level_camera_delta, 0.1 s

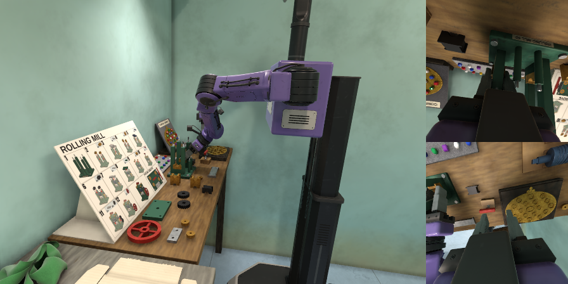R -33 301 1310, -1 100 0, 16 1 99, 41. L -126 388 1153, -68 73 11, -16 0 -99, 26. Base. Camera 452, 1 25 97, 100 -4 0

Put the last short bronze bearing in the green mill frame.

R500501501500501500500 L501498500500499500515 B500500500
